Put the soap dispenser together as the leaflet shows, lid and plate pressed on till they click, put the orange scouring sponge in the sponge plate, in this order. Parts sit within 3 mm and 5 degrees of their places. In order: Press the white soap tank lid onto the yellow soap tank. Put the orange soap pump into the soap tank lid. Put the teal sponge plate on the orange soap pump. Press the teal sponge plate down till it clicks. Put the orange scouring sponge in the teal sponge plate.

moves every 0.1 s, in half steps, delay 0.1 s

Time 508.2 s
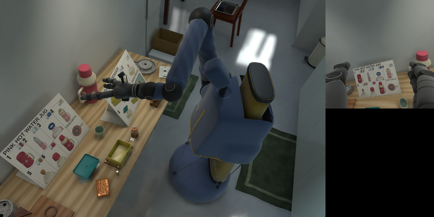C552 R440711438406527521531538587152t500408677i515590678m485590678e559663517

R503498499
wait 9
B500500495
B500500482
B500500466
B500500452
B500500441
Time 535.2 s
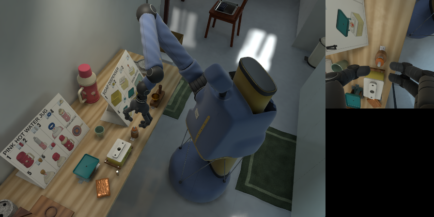C552 R481796455483598486594512468043t500466658i515532660m485532659e490694575

R501504498504500497500
R497510496506500492500
R492520489512500484500
R488530488517500479500
R490534489516500481500e474512452
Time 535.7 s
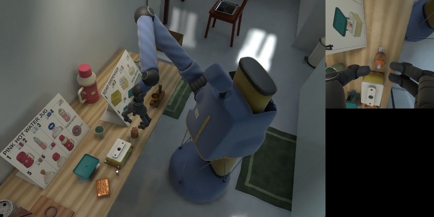C552 R480800454492599493595505469043t500466658i515532660m485532659e487695571

R495532493511500485500e477512465
R499528497506500492500e481516480
R503528499t500501500i500496500m500496500e482518491
R503524499t500509500i500488500m500489500e486514498
R503516499t500510500m500489500
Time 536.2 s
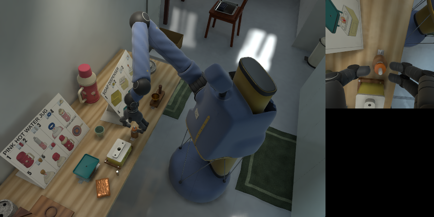C552 R478809453502600500595498469041t500467658i515531660m485531660e481698562

R503508499t500512500i500489500m500489500
Rt500508500i500495500m500496500
Rt500502500i500500501m500499500
Rt500496499i500499499m500499499
Rt500498498i500496498m500496498
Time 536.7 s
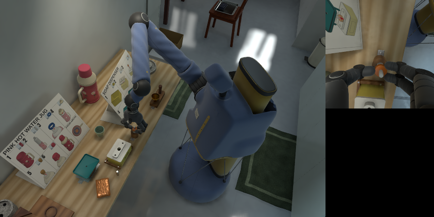C552 R478811453502600500595498469021t500478659i515521661m485521660e480699562

Rt500502497i500494497m500495497
Ri500496498m500496498
R503498499t500507498i500495499m500494499
R503496499i500495499
R503488499
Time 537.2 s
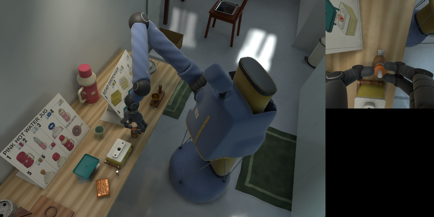C552 R478811453502600500595498469019t500476657i515518659m485518659e480699562

R503476499t500506498i500494498m500494498
R503458499t500507498i500493498
R500442496
R491440476e523474484
R480448453500502500500e518474458
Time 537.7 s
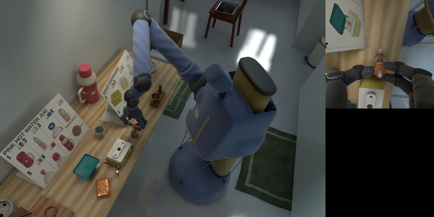C552 R478801453502600499595498469018t500477658i515517660m485518660e483696563

R467456429502504501500
R456462410502504501500
R455470403500504500500e508488404
R456474406499506502500e529474403
R463482420500506504500e528478414
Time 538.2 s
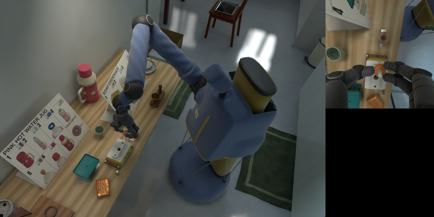C552 R467791431503600500594498466018t500477658i515517660m485518660e487690543

R473490436500506504500e510496432
R481498456e498506457
R489498472497502501500e496506476
R497498488
R502498496
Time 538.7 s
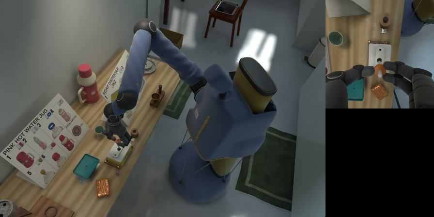C552 R460789418502600500592499462018t500477658i515517660m485518660e491687526

hold
hold
R503506499
R501516498502500501500
R501530498503500499500
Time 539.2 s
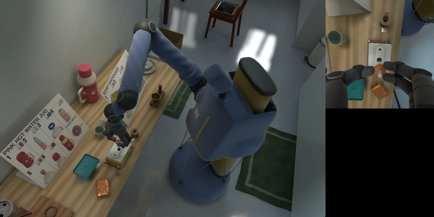C552 R460791418501600500593499462018t500477658i515517660m485518660e491688526

R503538499
R503538499
R503534499
R503528499
R503522499
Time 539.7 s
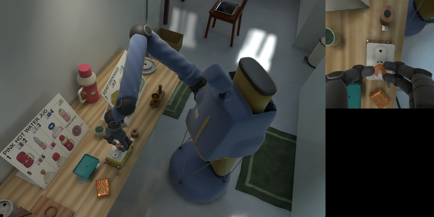C552 R460801418502600501593499462018t500477658i515517660m485518660e486693524

R503522499
R503524499e489512495
R503522499
R503516499
hold
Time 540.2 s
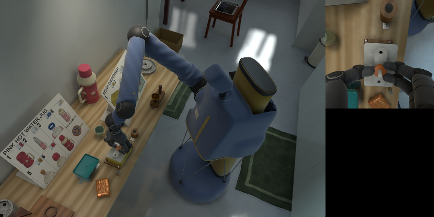C552 R460807418502600501593499462018t500477658i515517660m485518660e483696524

hold
hold
R503500499t500503498i500496498m500497499
R503502499t500501500i500499500m500499500
Rt500498500i500502500m500501500
Rt500497500i500503500m500503500
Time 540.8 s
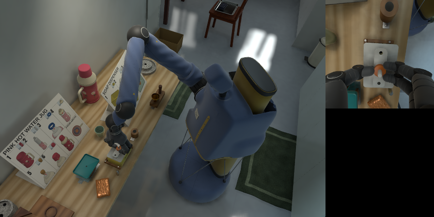C552 R460808418502600501593499462019t500476658i515517660m485518660e482697524

R503490499t500496500i500504500m500504500
R501478498t500493500i500511500m500509500
R499460497t500491501i500513500m500512500
R498448495502504501500t500501500i500504500m500503500
R489454486502522505500t500496500i500507500m500508500
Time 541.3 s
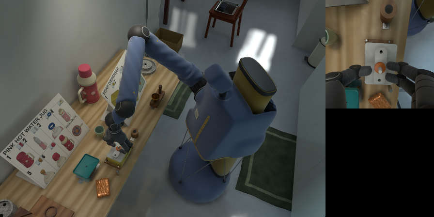C552 R460804417502600501593499462036t500468659i515527661m485527660e484695524

R477468474504538511500t500494506i500513512m500513512e518490458
R468476465505546513500t500483516i500517516m500517516e518494444
R465478461504550515500t500473517i500525515m500524515e527490438
R461480461501550516500t500470511i500526507m500526508e535486435
R461482461499550515500t500471503i500525502m500524502e527496438
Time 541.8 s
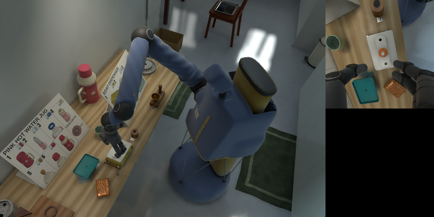C552 R452795411494600504574507433073t500452673i515547676m485547675e490691513

R461486461499550517500t500480499i500521500m500522500e511510441
R460492463499548517500t500489499e515508441
R463496467496548518500i500507500e525502443
R465498470495548520500e515510450
R470504475493548519500e498520457
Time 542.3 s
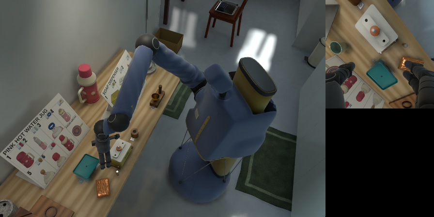C552 R440792401482598508532514406133t500421677i515576678m485577678e497691497

R469510476493548519500e495522460
R467512476491548518500e508514455
R470512475491546520500e513514453
R472510475491542518500e504522460
R473510478490534515500
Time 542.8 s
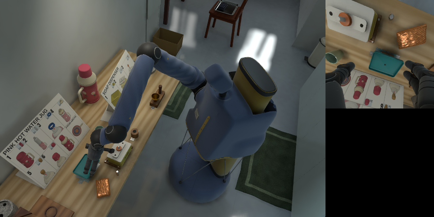C552 R430795394471595512485508401134t500421677i515578678m485577678e499695485

R478506485494524513500
R489502490497514507500
R496498494497506505500
hold
hold
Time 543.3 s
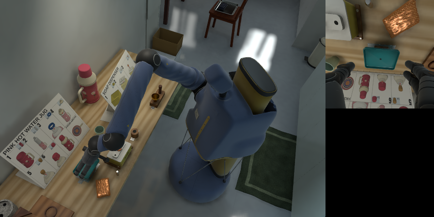C552 R425797391465593514464500407134t500421677i515578678m485577678e498699480

hold
R500508500
R496520500
R491536500500502500500
R488546501
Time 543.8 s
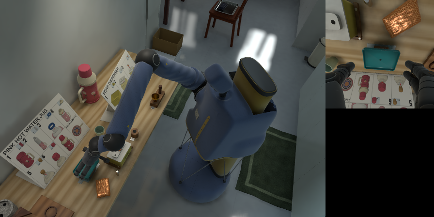C552 R424799391465593514464500407134t500421677i515578678m485577678e497700480

R488544501500502500500
R489536504t500506500i500496500m500495500e483522494
R492526503t500514500i500488500m500487500e488516497
R495518502t500512500
Rt500499500i500500501m500499500
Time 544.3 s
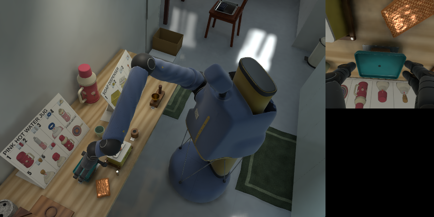C552 R421810391465593514463500407124t500427677i515573678m485572678e492705479

R499504502t500498501i500502501
Rm500501501
Rt500502500i500498500m500497501
hold
hold
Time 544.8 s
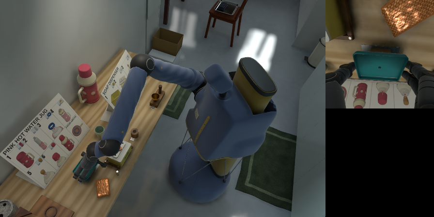C552 R420812392465593514463500407123t500427677i515573679m485571678e491706479

hold
Ri500499500
R503496499
R503488499
R503478499
R503460499t500502500i500499500
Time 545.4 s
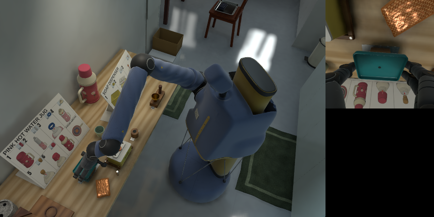C552 R420811392465593514463500407120t500427677i515571679m485570678e491706479

R505444503
R519436511e523472509
R536436522i500499500m500498500e525462523
R560444537e526452543
R575458551e540436557
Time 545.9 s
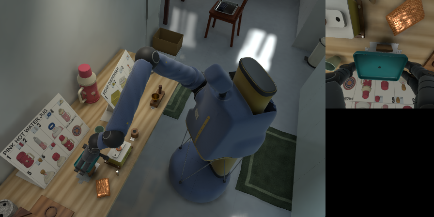C552 R426796395465593514463500407119t500428677i515570679m485570678e497698483

R583468559e538438565
R588474562501500498500e525450569
R587482559e516464569
R582488555501500498500t500502501i500499500m500498500e513470561
R574492540e509478546
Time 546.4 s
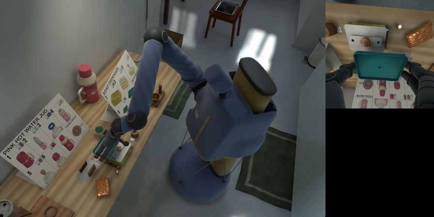C552 R448789411464592513464499407119t500428677i515570679m485569678e505682502

R562496527e508486530
R546500515502500496500t500502500i500499500
R528500507
R513498504
hold
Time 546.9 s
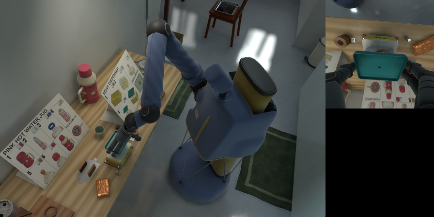C552 R461789417465593513464499407119t500428677i515570678m485569678e508678511

hold
hold
R502506496
R504514497
R503520499502500501500
R503520499
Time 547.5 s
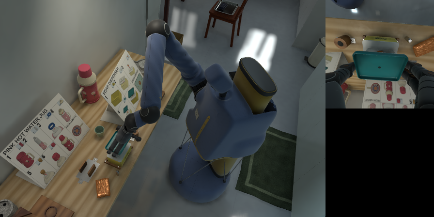C552 R461790417465593513464500407120t500427677i515570678m485570678e507678510

R504518497
R503514499
R503514499
R503514499e494506495
R503514499e495504496
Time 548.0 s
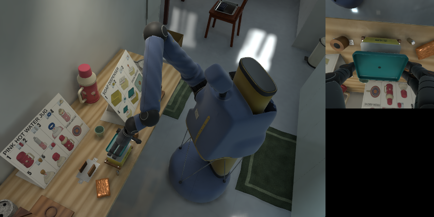C552 R461796417465593514464500407121t500427677i515571678m485570678e504681509

R503512499
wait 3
R503498499t500503500i500499500
R503496499t500501500m500499500
Rt500499500i500501500m500501500
R503494499t500498500i500502500m500502500
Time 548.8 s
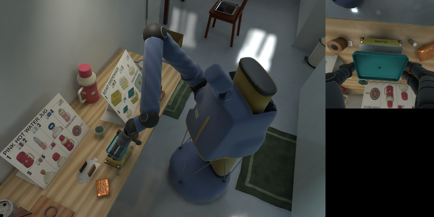C552 R461798417465593514464500407121t500427676i515571678m485570678e504681508

R503490499499500497500t500496500i500504500m500504500
R502482501498502495500t500495500i500505500m500505500
R499472502496502489500t500497500i500503500
R498464499495500487500i500502500
R500468500496500489500
